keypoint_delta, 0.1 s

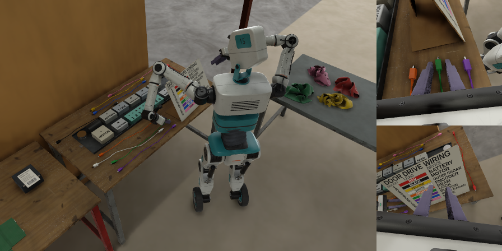R 236 1134 1702, -55 78 32, 80 37 47, 31. L -82 1483 1478, 45 71 54, 77 0 -64, 31. Base. Camera 1496, 3 72 70, 100 -5 0

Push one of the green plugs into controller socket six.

R500500500 L501501501476500519524500480 B500500500
